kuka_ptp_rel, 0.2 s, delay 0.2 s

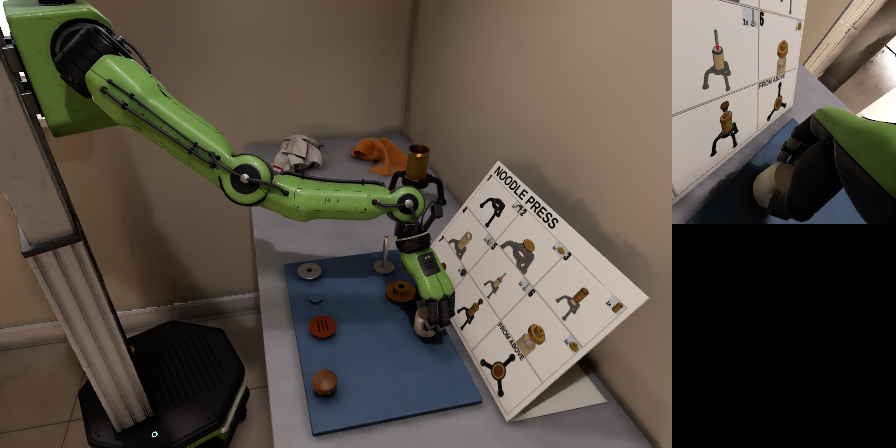R joints 37 45 40 -72 70, 467 -680 64, -1 1 -100, -12 -99 0, 38, tips 15 20 124, 21 71 125, 4 73 125, -12 67 122. Torso joints 774. Base. Camera -15 -1077 701, 45 68 -58, 84 -55 0

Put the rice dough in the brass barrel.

PTP_REL {A1 0.56, A2 0.53, A3 1.93, A4 -3.17, A5 0.63}
GRIP(22.9)
SET_thumb({thumb_x 0.7, thumb_y 1.5, thumb_z -0.6})
SET_middle({middle_x -0.1, middle_y -1.8, middle_z -0.4})
